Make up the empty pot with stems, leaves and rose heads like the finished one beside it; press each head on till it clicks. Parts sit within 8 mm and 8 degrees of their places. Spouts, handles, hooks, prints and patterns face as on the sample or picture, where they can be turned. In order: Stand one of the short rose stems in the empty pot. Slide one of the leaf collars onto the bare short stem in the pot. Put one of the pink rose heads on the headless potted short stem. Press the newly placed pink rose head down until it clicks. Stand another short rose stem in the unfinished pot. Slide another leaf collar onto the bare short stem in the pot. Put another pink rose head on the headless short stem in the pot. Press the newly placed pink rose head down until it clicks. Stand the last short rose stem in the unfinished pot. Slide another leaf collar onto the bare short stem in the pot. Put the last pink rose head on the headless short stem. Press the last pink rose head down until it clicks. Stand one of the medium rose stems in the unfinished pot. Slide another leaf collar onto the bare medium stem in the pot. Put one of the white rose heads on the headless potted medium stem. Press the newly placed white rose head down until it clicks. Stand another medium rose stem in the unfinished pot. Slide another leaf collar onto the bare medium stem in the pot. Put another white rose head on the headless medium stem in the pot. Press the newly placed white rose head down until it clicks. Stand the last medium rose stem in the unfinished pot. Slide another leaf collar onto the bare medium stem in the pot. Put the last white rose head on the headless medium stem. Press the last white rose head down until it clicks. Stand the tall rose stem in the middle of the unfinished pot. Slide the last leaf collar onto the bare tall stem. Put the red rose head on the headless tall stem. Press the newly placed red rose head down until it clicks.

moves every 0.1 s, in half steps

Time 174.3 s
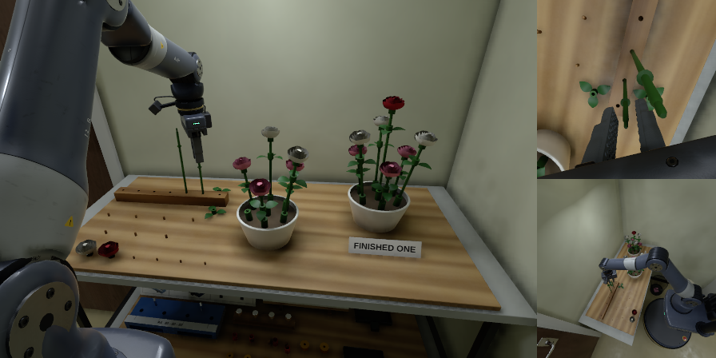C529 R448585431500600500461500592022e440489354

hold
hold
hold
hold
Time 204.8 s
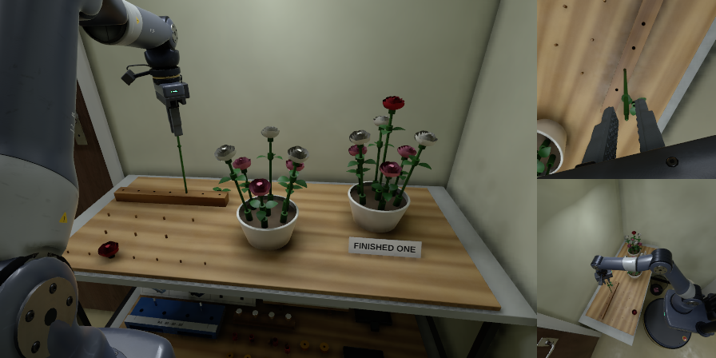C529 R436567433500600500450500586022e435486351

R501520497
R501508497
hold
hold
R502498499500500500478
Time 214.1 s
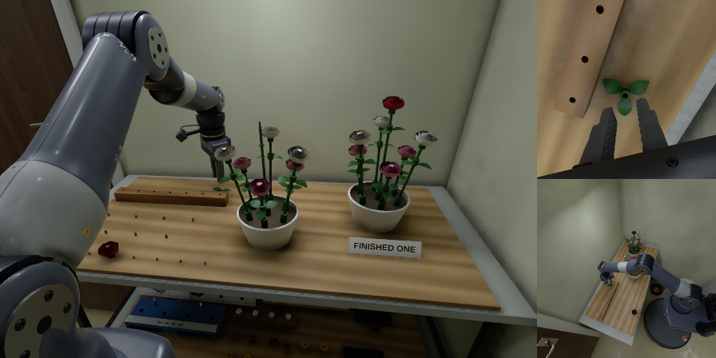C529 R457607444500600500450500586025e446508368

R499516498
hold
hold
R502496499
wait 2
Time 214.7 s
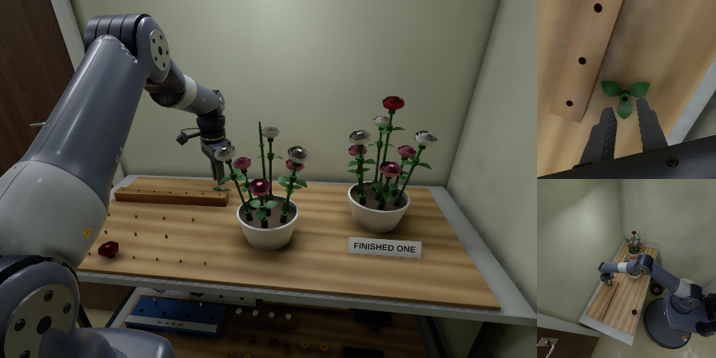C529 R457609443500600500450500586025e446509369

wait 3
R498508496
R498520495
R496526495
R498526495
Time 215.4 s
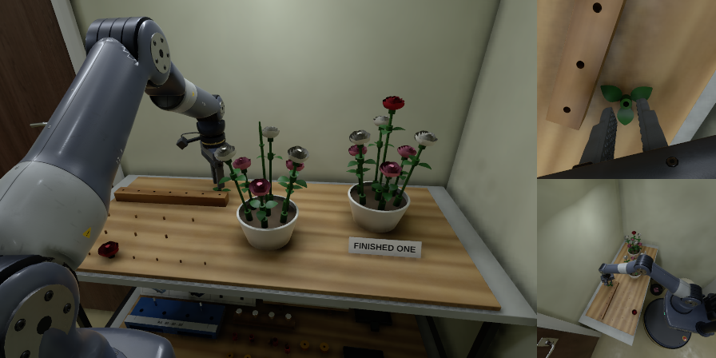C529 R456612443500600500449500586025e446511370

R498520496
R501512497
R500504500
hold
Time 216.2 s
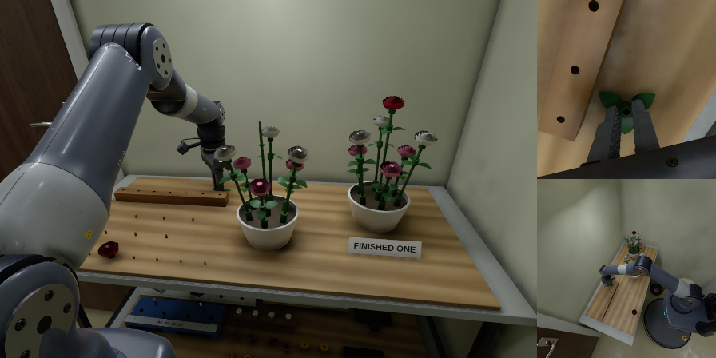C529 R456616443500600500449500586013e446512370

hold
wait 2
R501478497
R501454497
R502424495500502500500
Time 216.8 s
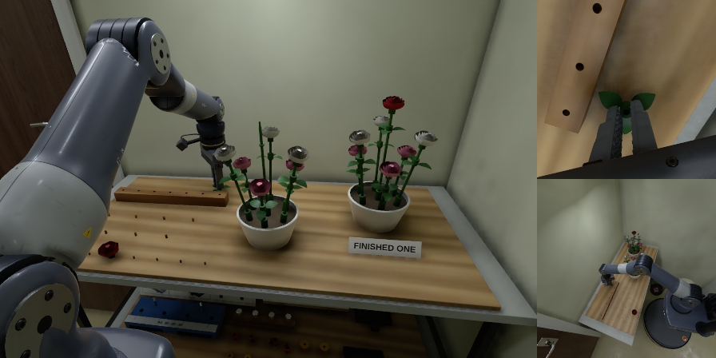C529 R456611443500600501449500586012e446510369

R502404495498506501500
R505392491500508500500
R506392489500510500500
R509388485500510500500
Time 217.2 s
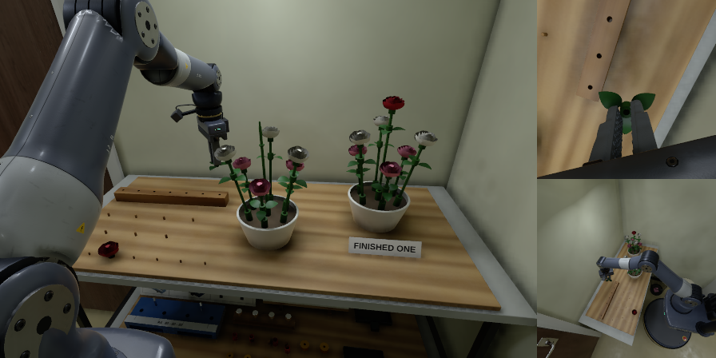C529 R457589441500600501454500589012e445500362

R512390482498510501500
R517394475498510501500
R521394469500510500500
R525398463500510500500
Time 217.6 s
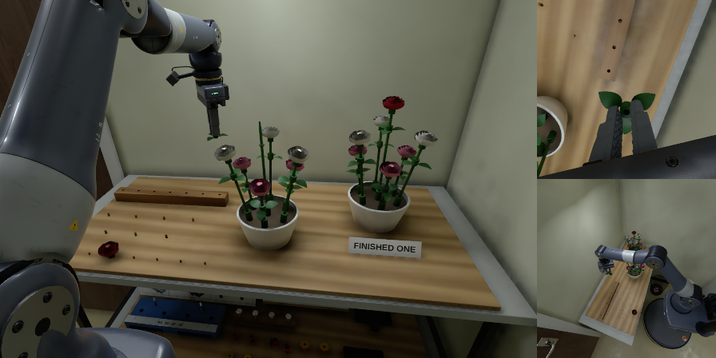C529 R460566437500600500461500592012e446491354

R531402456500510500500
R538410448500510500500
R544418437500510500500
R551434427498510501500
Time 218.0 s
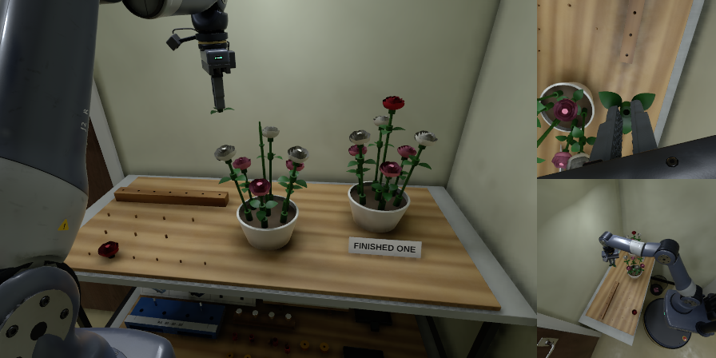C529 R468546426500600501469499595012e447482343

R555448423498510501500
R562458418500510500500
R560466414499510498500
R563472410499510498500
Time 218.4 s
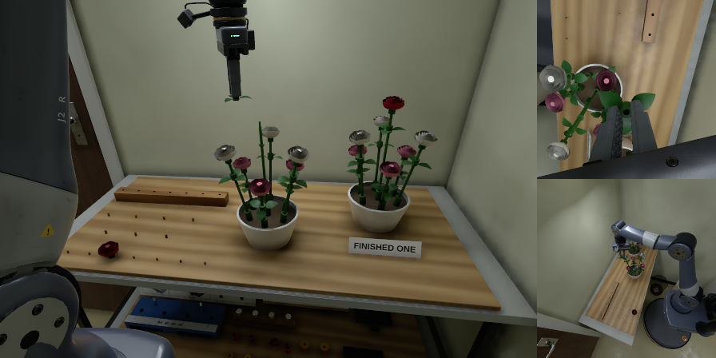C529 R481537409500600501476499597012e450474329

R561476416500508500500
R556484425500506500500
R546494436497504499500
R529508461
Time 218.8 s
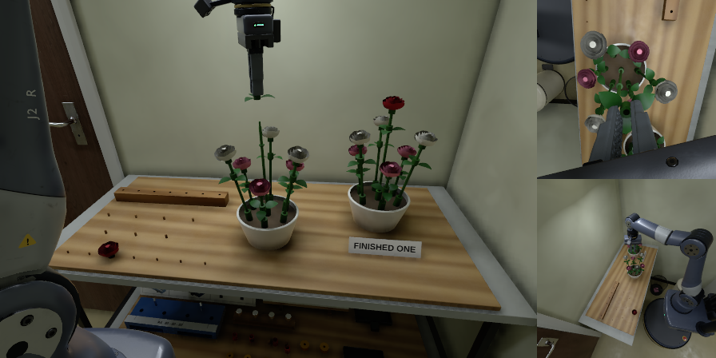C529 R493533392500600500481500598012e450470318

R513518481500502500500
R504514494
hold
hold
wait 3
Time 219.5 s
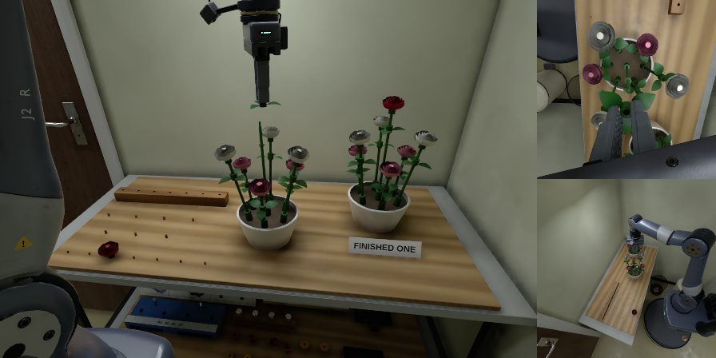C529 R495536390500600500481500598012e450469317

R498500501
hold
hold
hold
R492514501498500496500
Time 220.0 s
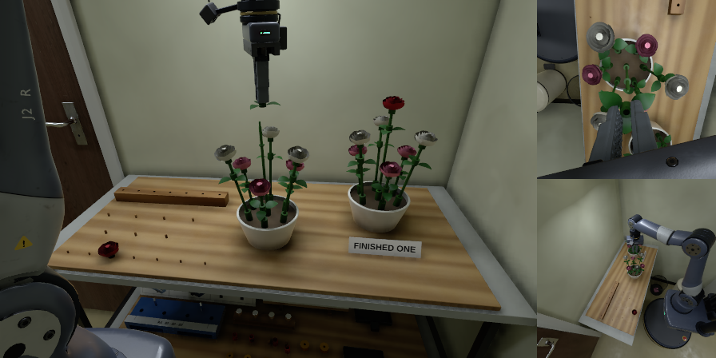C529 R494536390500600500481500598012e450469317

R486526504497500493500
R488532503497500493500
R496528500
R499522498
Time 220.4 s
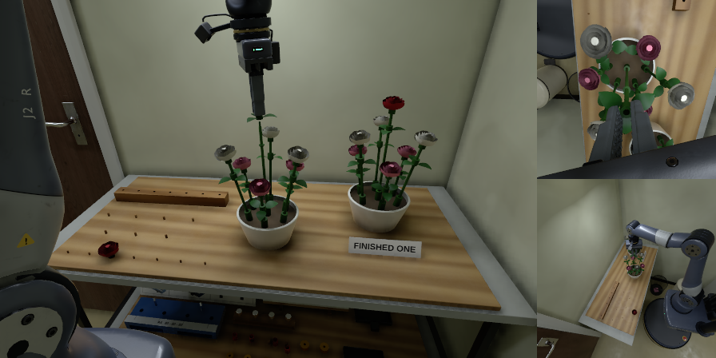C529 R492542391504600498481502598012e449469318

R501516497
hold
hold
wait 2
R500516500
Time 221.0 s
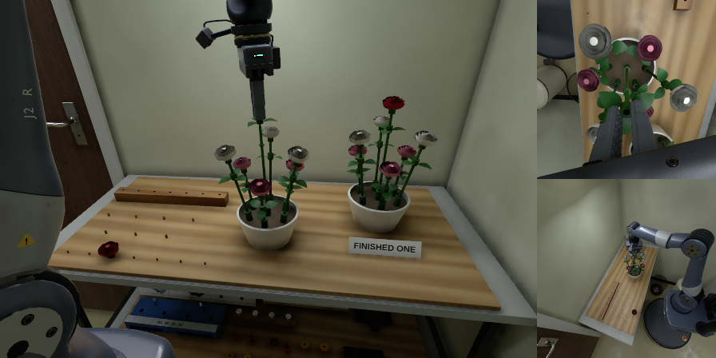C529 R492545391504600498481502598012e449469318

R502534499
R502544499
R502544499
R501534497
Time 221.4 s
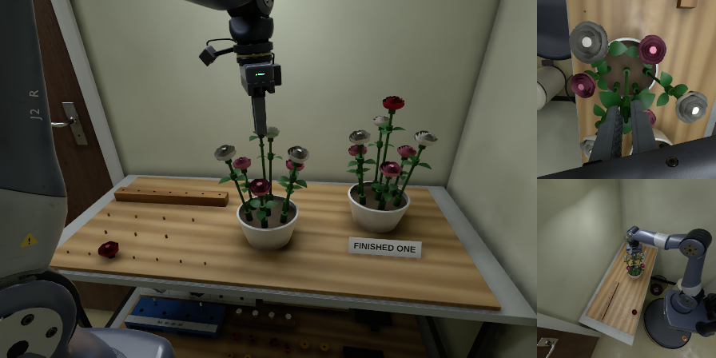C529 R493553391504600498481502598012e451470320

R501520497
R502508499
R500502500500500500512
hold
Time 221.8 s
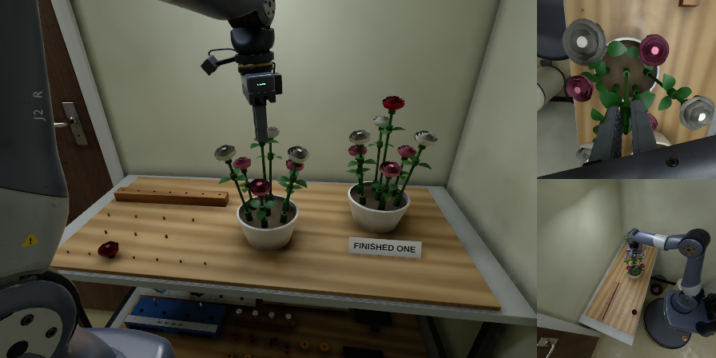C529 R493556391504600498481502598013e451471321

hold
hold
hold
hold
R499478498
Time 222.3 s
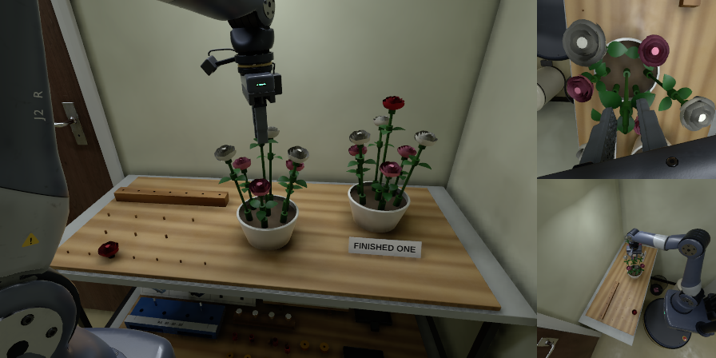C529 R493556391504600498481502598024e451471321

R497458499
R497440499
R493434499
R473452494
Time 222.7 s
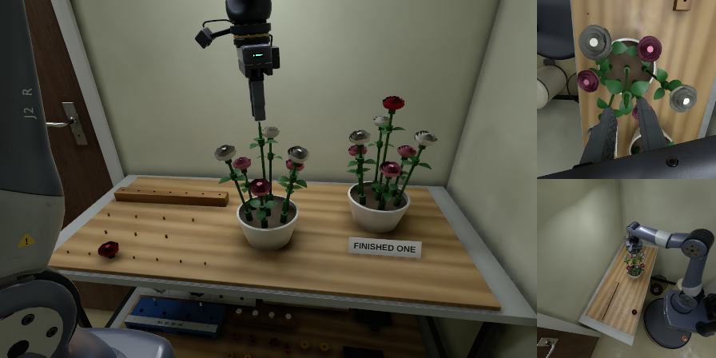C529 R491543391504600498482502598024e449469318

R452480491500500500530
R429514488500498500500
R413536486
R407548483501498502500
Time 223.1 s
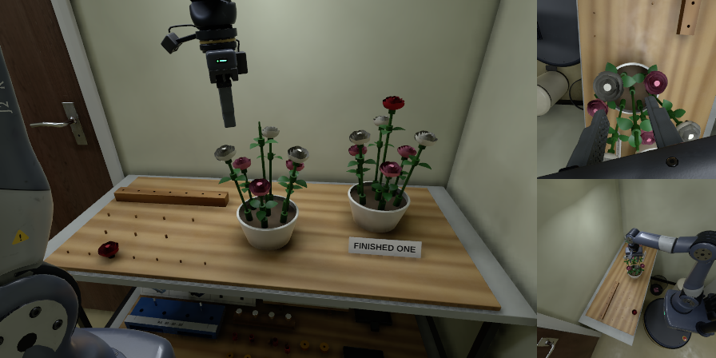C529 R475547388504600499480502598046e443467313

R409554482
R409556484501498502500
R410558485501496502500
R412560485500496504500
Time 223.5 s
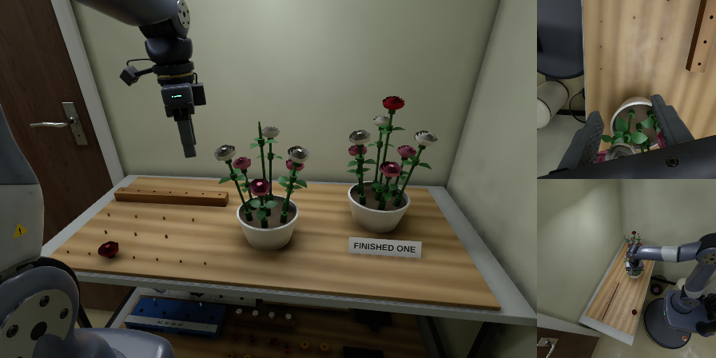C529 R458558385504600499479502598054e438466309

R414560484
R414558484501498502500
R412560485501498502500
R412562485501498502500
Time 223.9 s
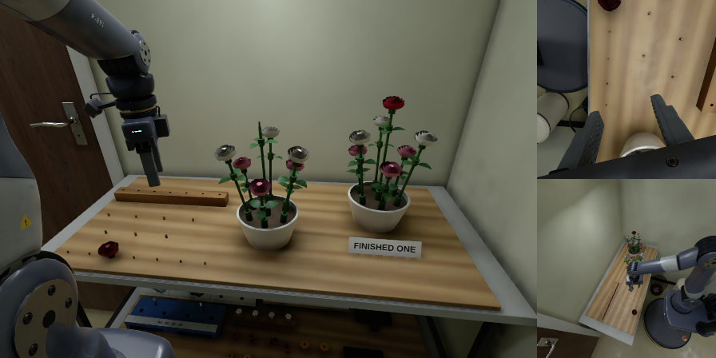C529 R436573382502600499477501597054e435466311

R413562486501498502500
R415562486502496504500
R416564485
R419568486501498502500
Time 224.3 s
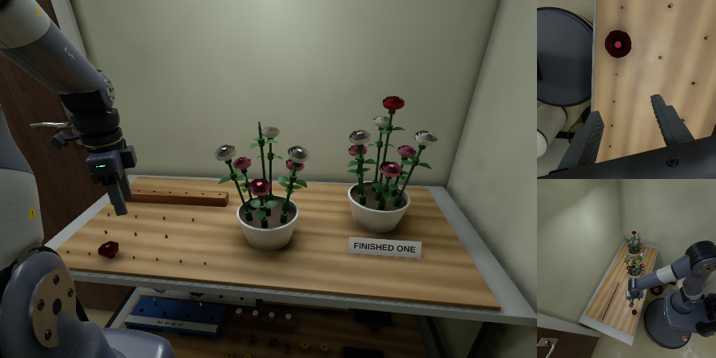C529 R419585379501600500475500597054e429468318

R424572488501498502500
R439572490
R455568492499498503500
R474552496
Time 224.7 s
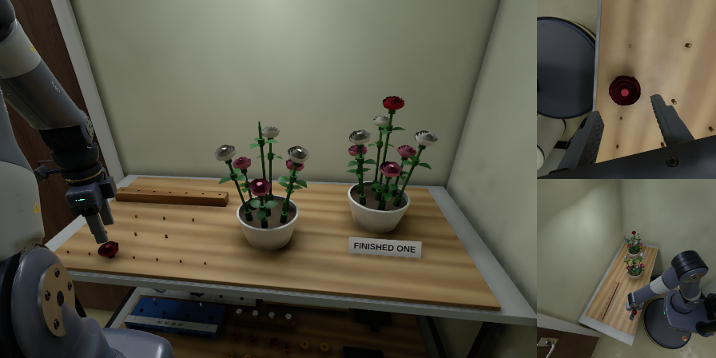C529 R405602377500600499473501596054e421473329

R491534500501500502500
R500516500
hold
hold
hold
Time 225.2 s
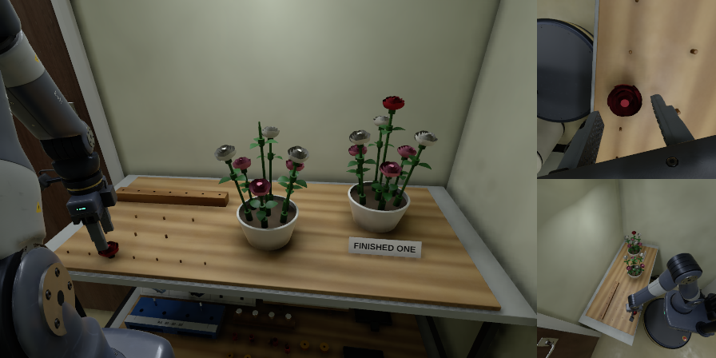C529 R404605377500600500473500596054e420475333

hold
hold
R502498499
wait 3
R501514497
R500528496
R498534496
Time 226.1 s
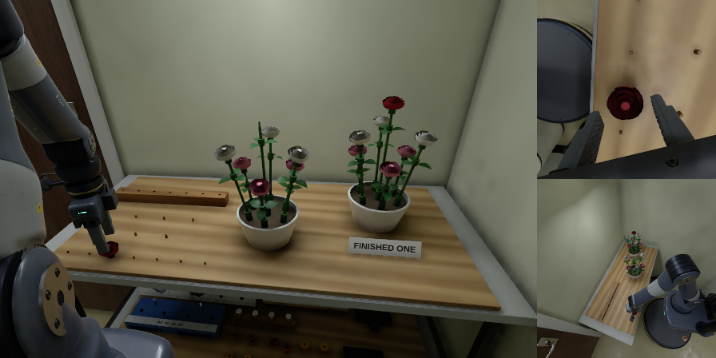C529 R404608376500600500473500596054e419477335

R499534498
R501526497
R501516497
R502508499
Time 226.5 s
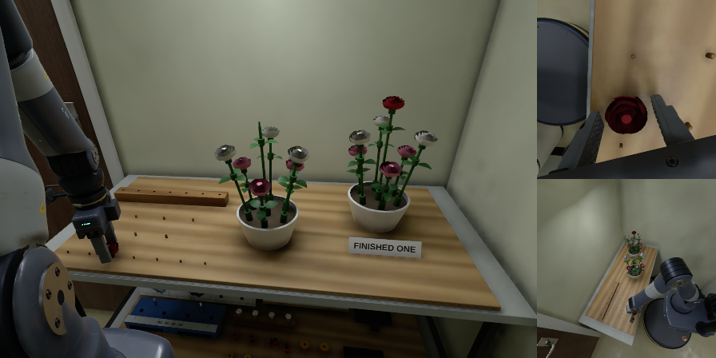C529 R404614376500600500473500596054e417480339

R502502499
hold
R502498499500500500478
hold
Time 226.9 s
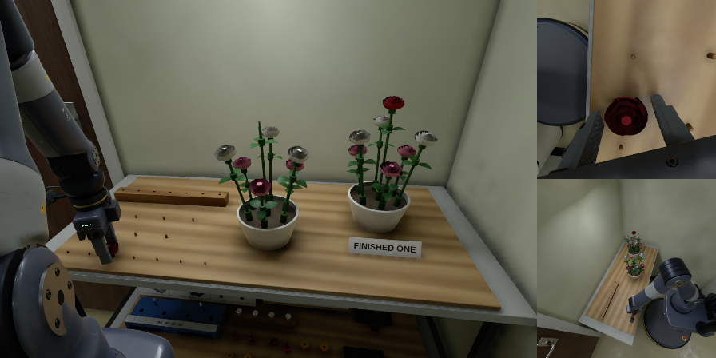C529 R404615376500600500473500596052e417480340

hold
hold
hold
hold
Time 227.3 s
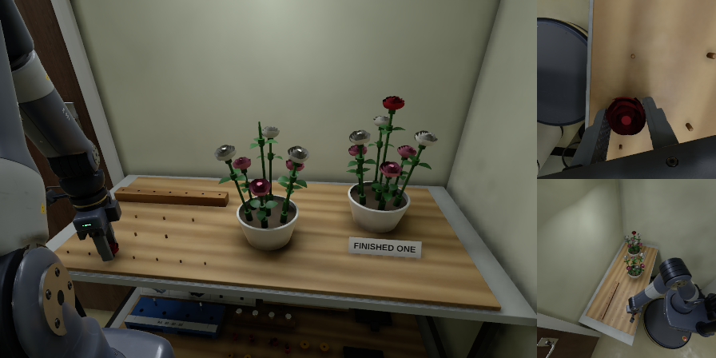C529 R404615376500600500473500596036e417480340

hold
hold
R501480497500500500497
R502456499
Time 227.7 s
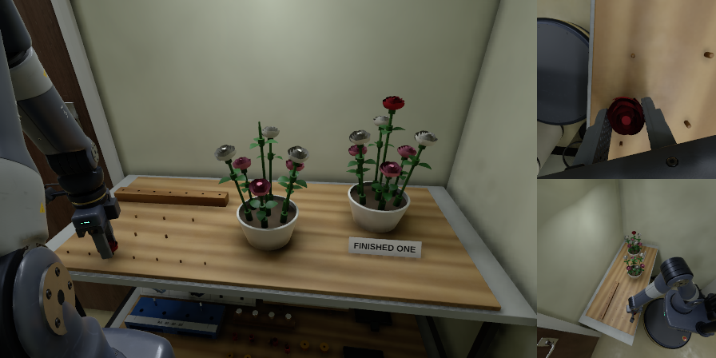C529 R404612376500600500473500596034e417479338

R506430499
R513412501500496500500
R529402502500490500500
R549406507500484500500
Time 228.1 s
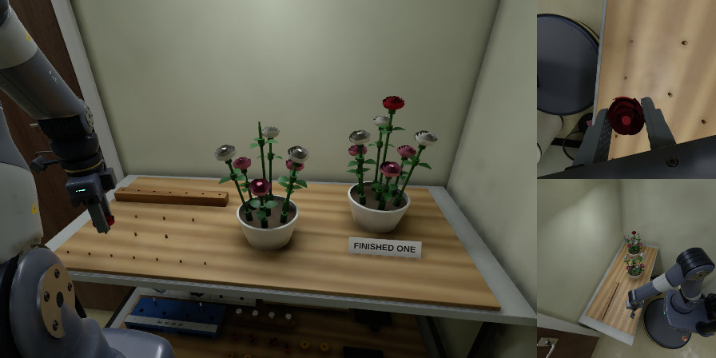C529 R408593377500600500469500595034e423471325

R564414511500480500500
R571422512499478498500
R577428511499478498500
R583432513499478498500
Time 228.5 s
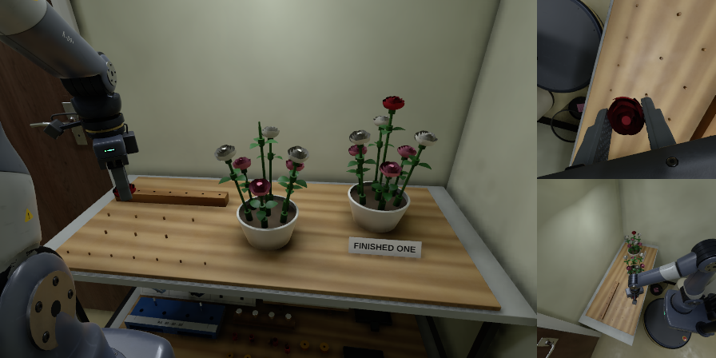C529 R424576380500600500454500589034e431467313

R585434514499476498500
R584438515499476498500
R586440516499476498500
R586440516498478496500
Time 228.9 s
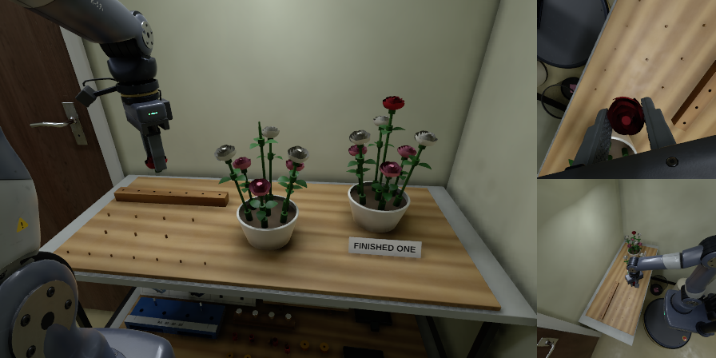C529 R443563383501600499439501579034e435465308

R588440515498478496500
R585440514499476498500
R588440515499476498500
R588440515499478498500
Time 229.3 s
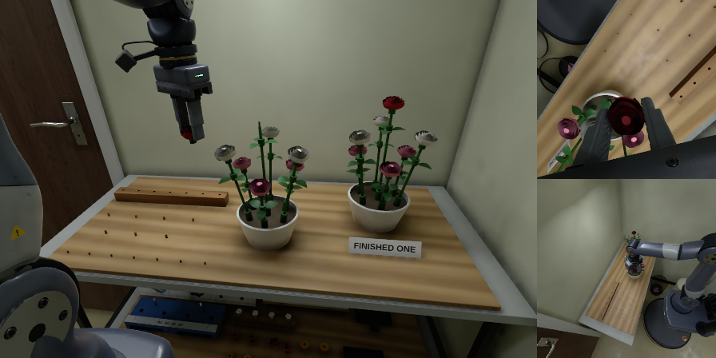C529 R462550386502600499426502567034e438466308

R585442514499478498500
R588442515499476498500
R588444515499478498500
R586448516499480498500
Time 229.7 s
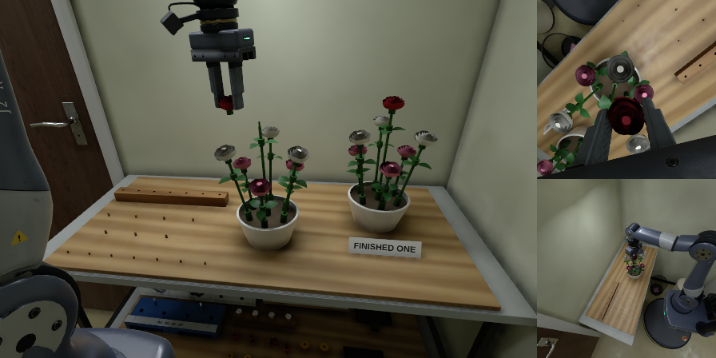C529 R481537390503600499416503554034e444467313

R576460512499486498500
R561474510499492498500
R540494506
R521510504
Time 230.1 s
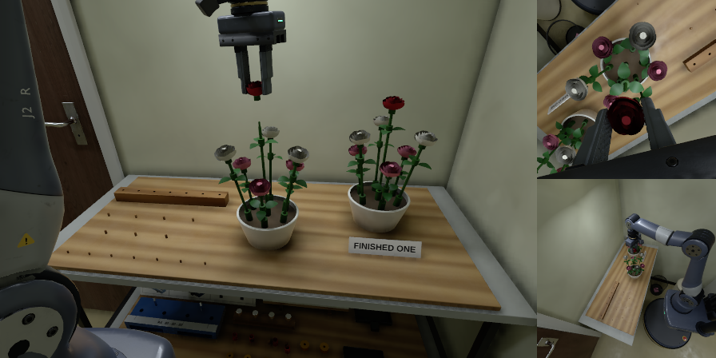C529 R492533392504600498413504549034e449469318

R507512501
hold
hold
hold
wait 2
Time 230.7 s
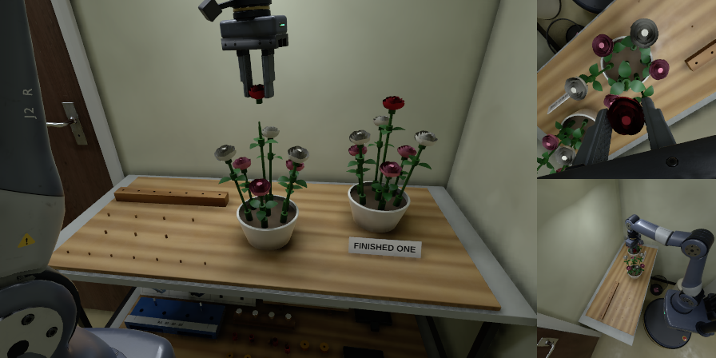C529 R493535392504600498413504549034e449469318

R497500497
hold
hold
hold
R498514496
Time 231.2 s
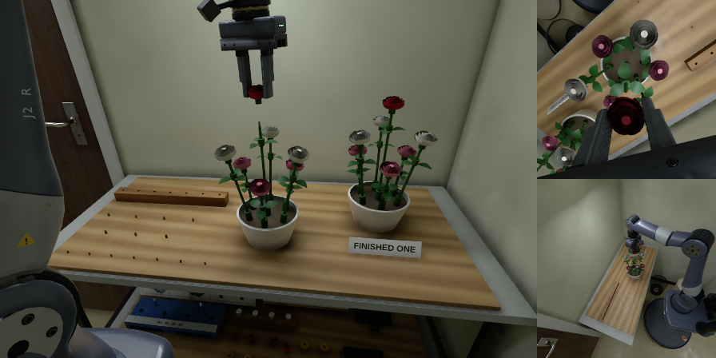C529 R492535392504600498413504549034e449469318

R497530493
R498536495
R501534497
R502526499
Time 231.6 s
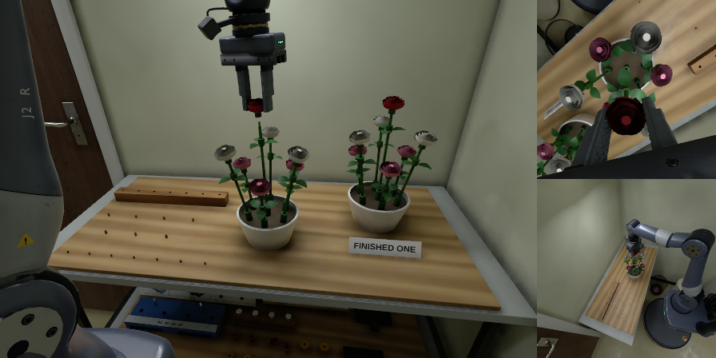C529 R492542391504600498413504549036e449469318

R502516499
hold
hold
R499498498500500500492
hold
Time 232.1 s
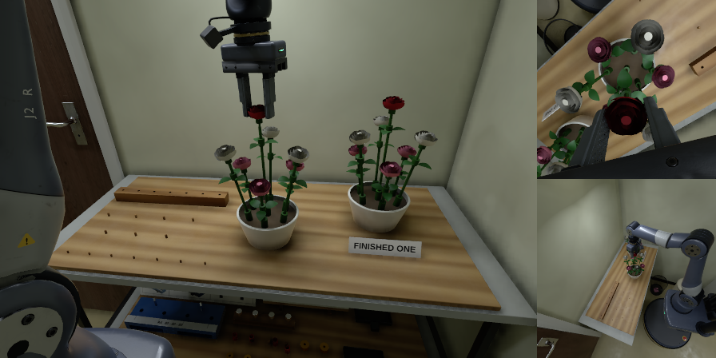C529 R492544391504600498413504549039e449469318

hold
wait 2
R500502500
R502506499
R505506498501500502500
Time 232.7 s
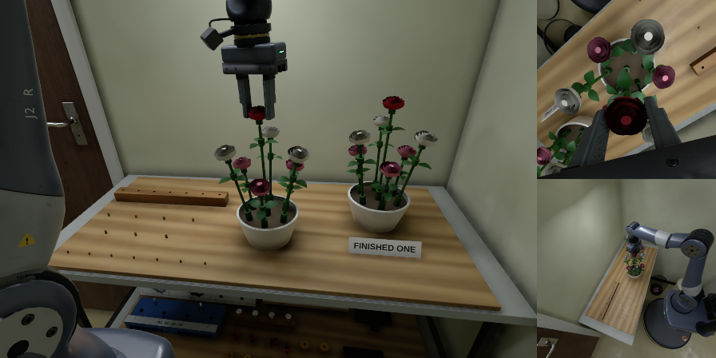C529 R492544391504600498413504549040e449470319

R509502496502500504500
R512498497502500505500
R514498496502500505500
R512500497501500506500
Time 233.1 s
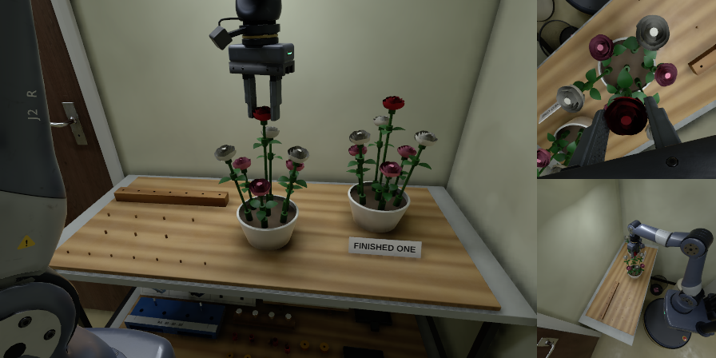C529 R495545390500600500413500549040e451470319

R509500496501500506500
hold
hold
hold
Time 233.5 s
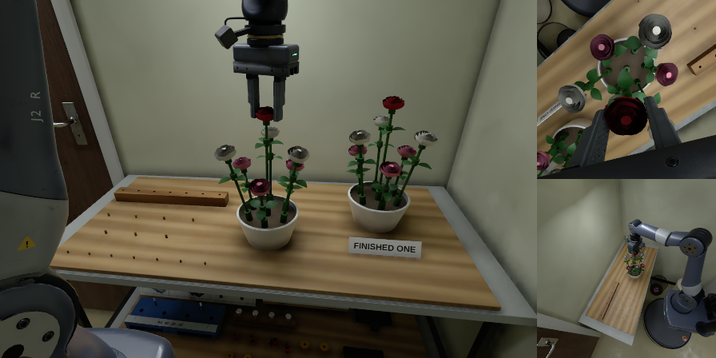C529 R496545390498600500413498549040e452470319

R499500498500500500510
R499500498500500500509
hold
R500498500
R500494500
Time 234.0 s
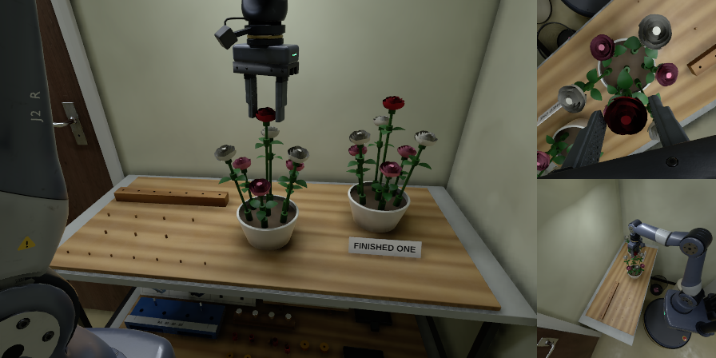C529 R496545390498600500413498549049e452470319

R499484498
R501476497
R502470499
R501474497
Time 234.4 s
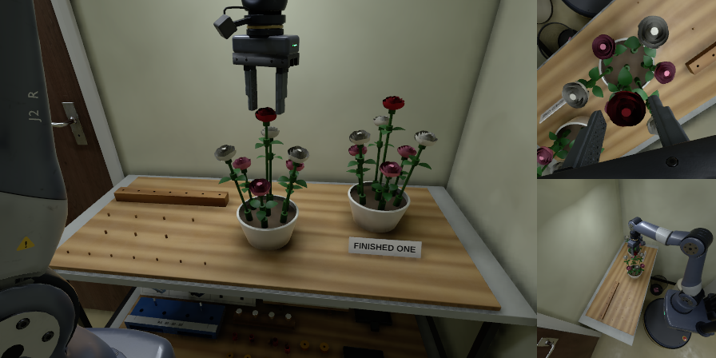C529 R496540390498600500413498549049e452470319

R499482498
R499492498
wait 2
R500500500500500500463
hold
